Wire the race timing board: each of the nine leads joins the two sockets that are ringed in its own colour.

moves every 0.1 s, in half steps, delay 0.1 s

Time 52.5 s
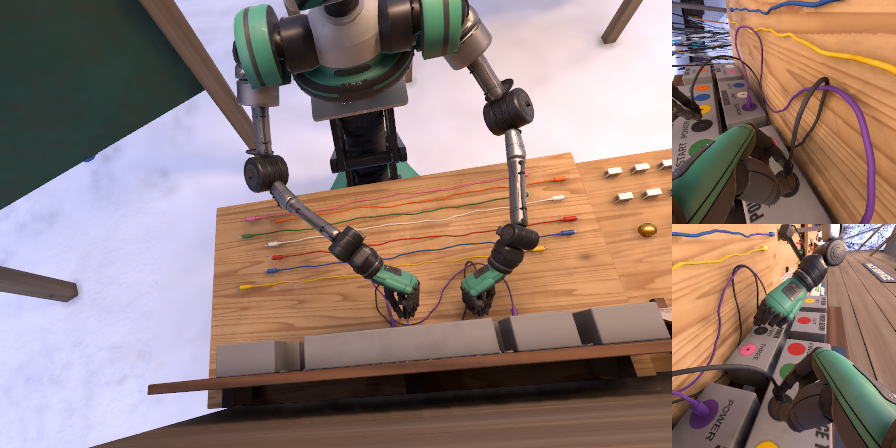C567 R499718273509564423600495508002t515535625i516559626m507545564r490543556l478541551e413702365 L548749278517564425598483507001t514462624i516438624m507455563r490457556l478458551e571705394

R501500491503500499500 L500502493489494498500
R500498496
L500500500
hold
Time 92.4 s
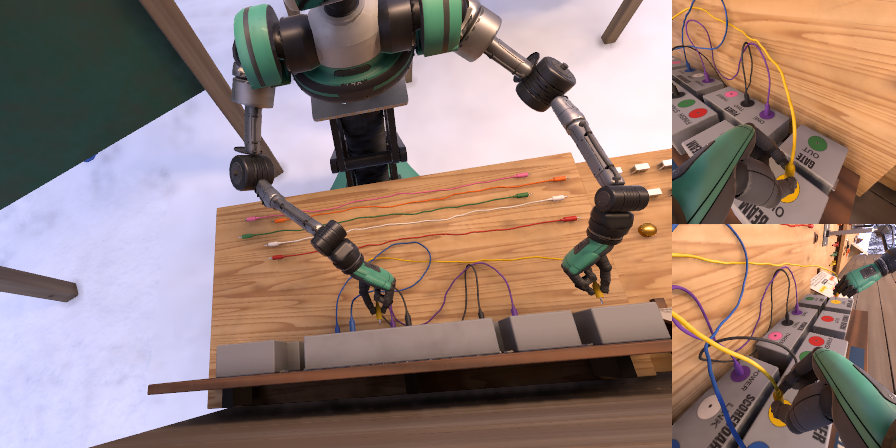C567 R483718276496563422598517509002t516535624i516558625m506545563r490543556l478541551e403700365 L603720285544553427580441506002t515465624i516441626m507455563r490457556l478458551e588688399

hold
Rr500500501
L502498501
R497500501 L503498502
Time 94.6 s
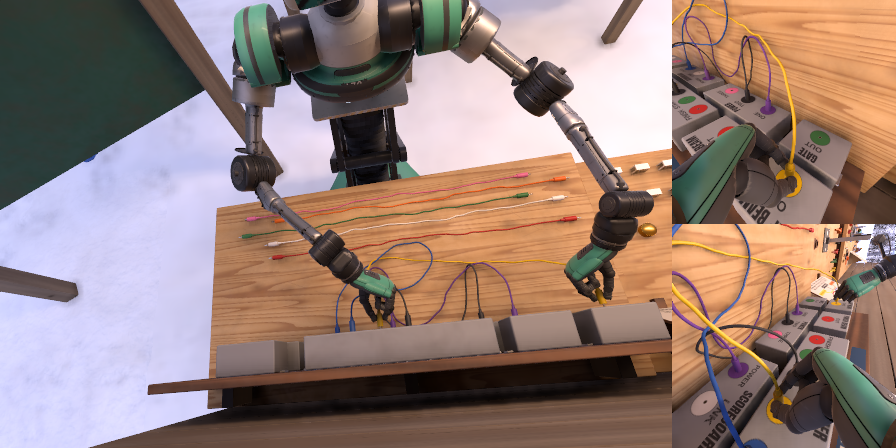C567 R484718271500563423597517514002t516535624i516559626m507545564r490543557l478541551e405697363 L604720281543552426581441505002t516464624i516441626m507455563r490457556l478458551e586688395

R500500496t500515495i503484494 Lt501480492i504521491
R501500494t502526489i505475488m500500501r500499500l501500501 L501500494501504498500t502469485i506532484m500500501r500500501l500501501
R502500489t503536481i507465479m500500501 L503500488501506498500t504463481i507537479m500500501
R498500480 L504500481t503467483i504534481r500500499
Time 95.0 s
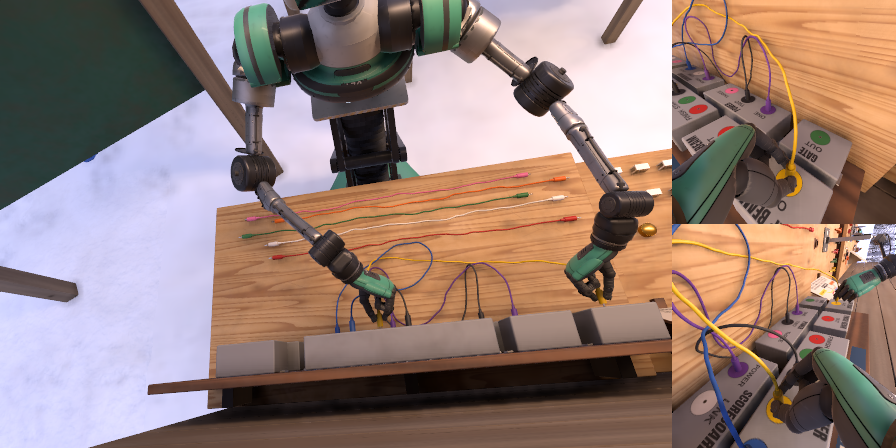C567 R484718271500563423597517514002t516535624i516558625m507545563r490543556l478541551e405697363 L604720281543552426581441505001t516464624i518441626m507455563r490457556l478458551e585687394

R497502475m500500499r500501499l500500499 L505498475t504464481i507537478m500500499r500500499l500499499
R495504476t503535482i507465479 L503498476
R497502477 L502498478
R498504476 L504498477
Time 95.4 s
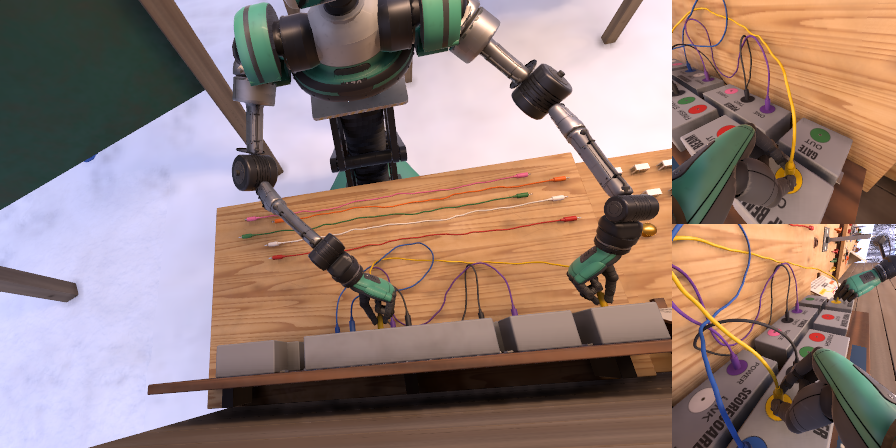C567 R484718269500564423597517514000t517537623i516558625m507545563r490543556l478541551e407696362 L604720279541553426581441502000t516463624i516441626m507455563r490457556l478458551e584686391

R497504475 L505500475
hold
hold
hold
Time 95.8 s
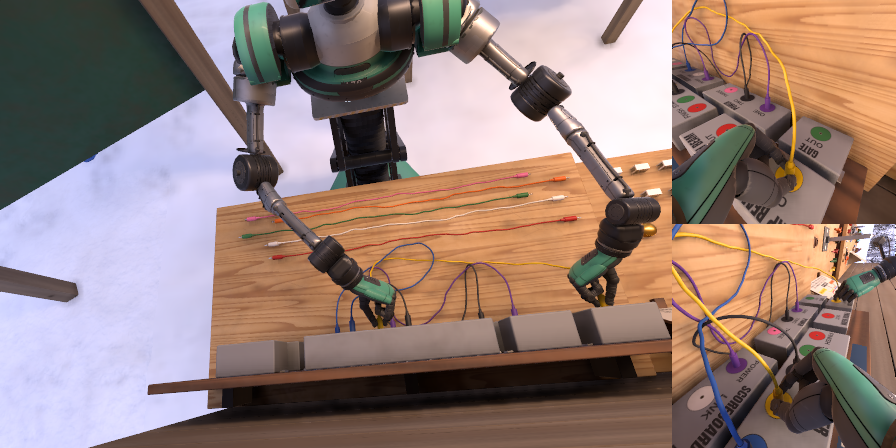C567 R484718268500564423597517515000t518536624i517558625m507545563r490543556l478541551e408696361 L604720278541553426581441502000t516462624i516441626m507455563r490457556l478458551e583686390

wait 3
R497502489t500532484i506466481 L503498488t503467483i507535481
R497502493t499528487i505469484 L501500494t503470486i506532484
R498500499t500525489i505472486 L501500498t502473488i505530486
R498500503t499524490i504474487 L501500503t502475489i505527487
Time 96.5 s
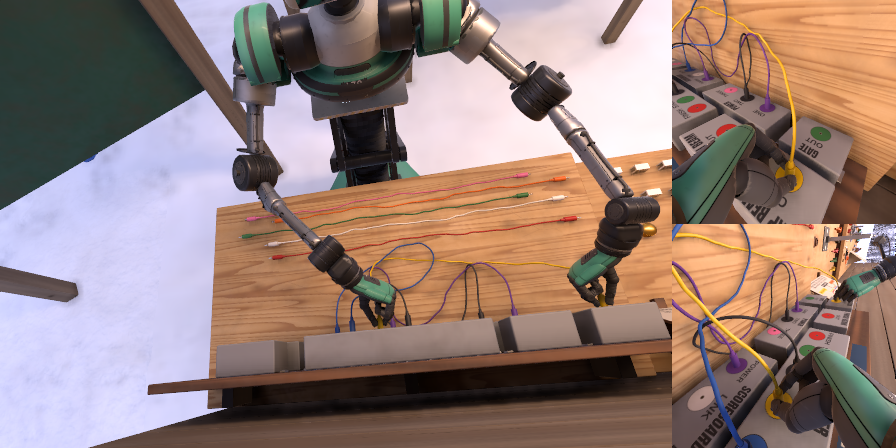C567 R484718268500564423597517514000t517536624i517558625m507545563r490543556l478541551e407696362 L604720278541553426580441502000t516463624i516441626m507455563r490457556l478458551e583686390

R499498502t500522491i504475488 L501500503t502476489i504526488
R499498502t500521491i504476489 Lt502477490i504525489
Rt500521492i503477490 Lt502477491i504524490
Rt500520492 Lt501484495i502517494
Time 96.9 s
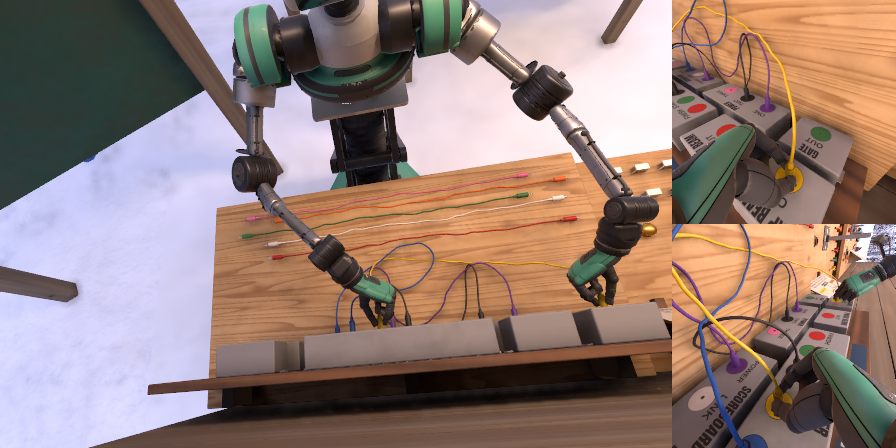C567 R484718269500563423597517514001t516536624i517558625m507545563r490543556l478541551e406696362 L604720278541552425580441503000t516463624i517441626m507455563r490457556l478458551e584687392

Ri502478490 Lt501490497i501511496
hold
Rt501510497i500488496 Lt501495498i501506498
R501498498t501500500i502499500 L500498500t500499500i500501500
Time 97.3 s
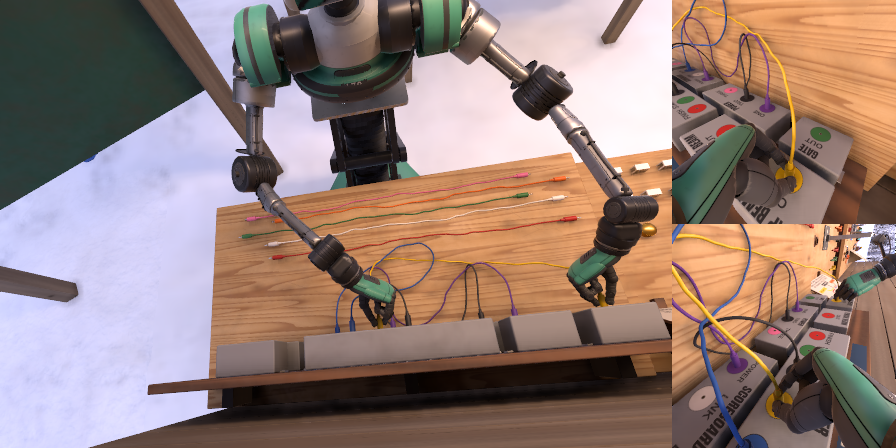C567 R484718269500563423597517514001t514536624i516558625m507545563r490543556l478541551e406696362 L604720279541552425580441503002t515464624i516440626m507455563r490457556l478458551e584687392

Rt501499500i502501500 Lt500501500i500499500
R500498500t501499500i502501500 L500500500t500501500i500499500
Rt500498500i501502500 Lt500502500i500499500
R499500502t500498500i501502500 Lt500503500i500498500
R498498515t500495500i500505500m500500502r500499501l500499501 L501498514499498502500t500506500i499495500m500500502r500501501l500501501
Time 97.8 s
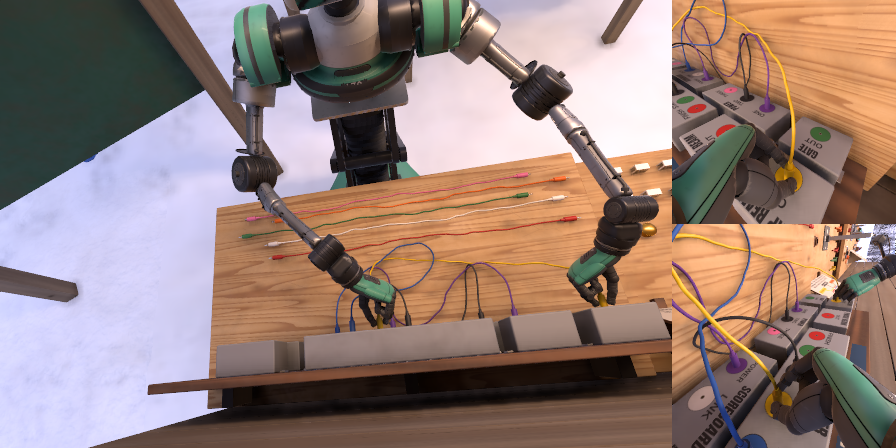C567 R484718269500563423597517514005t516533624i519561626m507545563r490543556l478541551e407696362 L604720279541552425580441503005t515466624i515438626m507455563r490457556l478458551e584687392

R496492537t500494500i498505500m500499506r500499502l501498503 L498494538499496502500t500507500i499495499r500501502l501503503
R494486564498508499500i497504499r500498506l501498505 L496490558496486502500t500505500m500501507r500502506l501503505
R496478589498522496500m500500506r500499504 L493484570495472504500m500503506r500501504l501501506
R492474600496532495500i498501500m500500506r500499507 L490484571494464506500m499501507r500503504l501500505
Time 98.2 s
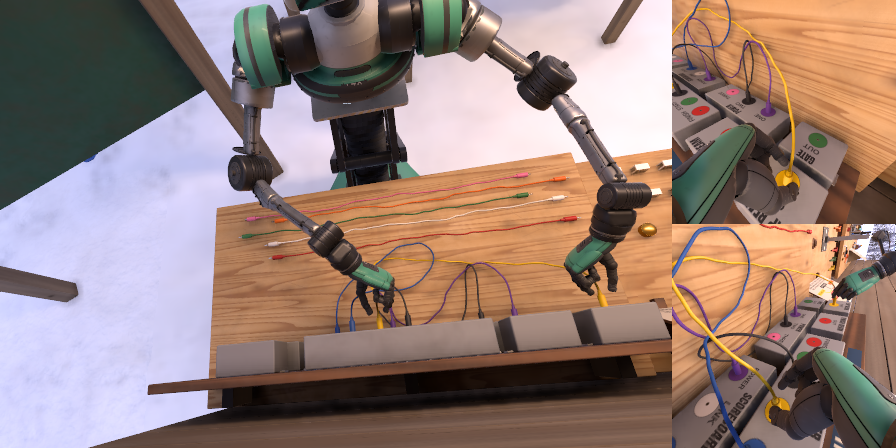C567 R483716278497563422598517510013t515527624i517566625m507544568r490541560l479539555e402699365 L604718287546551427581442509014t515473624i515433625m507456567r490459560l478461554e588688400

R485472598492538493500r500499505l500501503 L491482567495460504500m499500505r500502503
R469478587491540492500i499500500r500499503 L492484560498460503500i500501500r500501503
R448490571491540492500r500500502l500500503 L495484555500460504500l500500502
R430500554490540494500 L498488555499460506500m500500501
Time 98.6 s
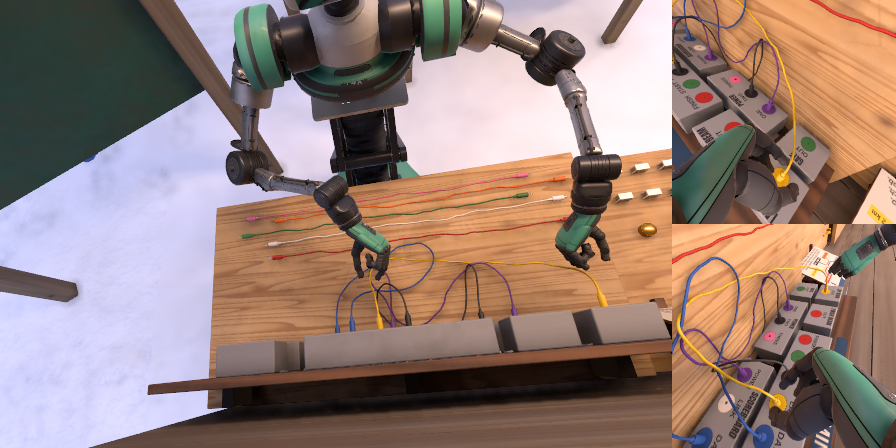C567 R478711297480560422598512484014t515527624i516567625m507544574r490540565l478540558e396706374 L603715301563550441576444533014t515473624i515432625m506457573r490461564l479461558e595686415

R423506543490540494500 L503490553499458506500r500499501
R420506536490540494500 L508496553499458506500r500499501
R419508531491540495500 L513502552498460508500r500499501
R422512526492542498500 L518510552495460509500r500500501
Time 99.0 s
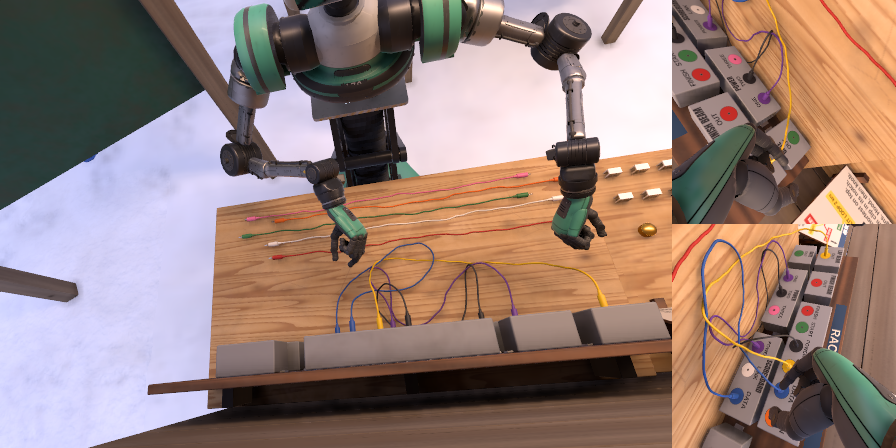C567 R461712306462556426590505457014t515527624i515567625m507544574r490540566l478539559e388711385 L604713312575552459566448554014t515473624i515433625m506457573r490460565l478461560e598682422

R421512523494542499500 L522512553491460511500m500499501r500500501
R420514520497542498500 L524516549488462512500e506486541
R420514520497542498500 L523520547487462511500e497510540
R420518520498542499500 L520528545485464510500e485540540
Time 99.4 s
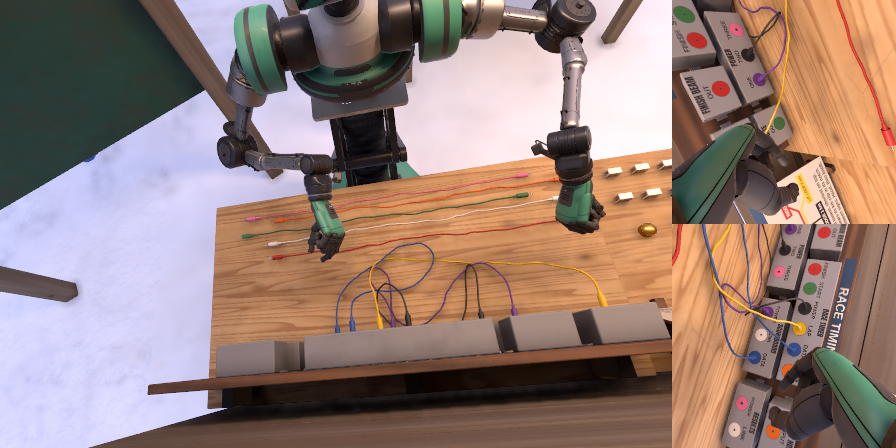C567 R446714311446555436577501436014t515527624i515567625m507544574r490540566l478539559e384714394 L608715322579555475554456572014t515473624i515433625m506457574r490460566l478461560e601677431

R421520518501542498500 L519532542481464508500
R420528517504542498500 L519540539480466507500
R420534517504542498500 L516544533478468506500
R423544517504542498500 L512550526476468505500
